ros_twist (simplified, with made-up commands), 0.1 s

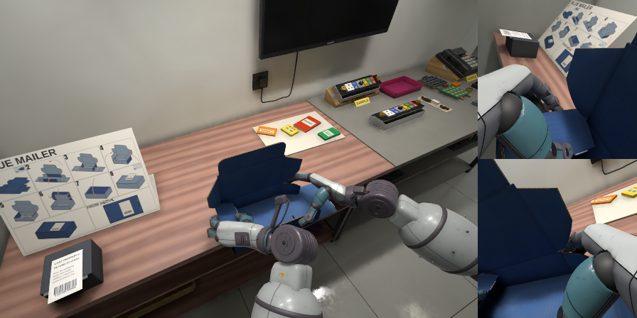R 629 -79 57, 18 82 -54, 98 -20 2, 119, tips 22 -22 147, 31 141 147, 7 138 150. L 651 140 68, 74 -11 -66, -19 -98 -4, 44, tips 23 -26 152, 31 -93 156, 6 -88 156. Base. Camera 276 251 697, 67 -28 -69, -42 -91 -4

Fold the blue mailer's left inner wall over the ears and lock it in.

right_twist: {linear: {x: 0.000, y: 0.000, z: 0.000}, angular: {x: 0.00, y: 0.00, z: 0.00}}
right_gripper: {position: 0.119}
right_thumb: {thumb_x: 0.000, thumb_y: 0.000, thumb_z: 0.000}
right_index: {index_x: 0.000, index_y: 0.000, index_z: 0.000}
right_middle: {middle_x: 0.000, middle_y: 0.000, middle_z: 0.000}
left_twist: {linear: {x: -0.004, y: 0.021, z: 0.022}, angular: {x: -0.67, y: 0.21, z: -0.37}}
left_gripper: {position: 0.031}
left_thumb: {thumb_x: 0.006, thumb_y: 0.141, thumb_z: 0.021}
left_index: {index_x: 0.016, index_y: -0.128, index_z: 0.019}
left_middle: {middle_x: 0.000, middle_y: -0.079, middle_z: 0.019}
cmd_vel: {linear: {x: 0.000, y: 0.000}, angular: {z: 0.00}}
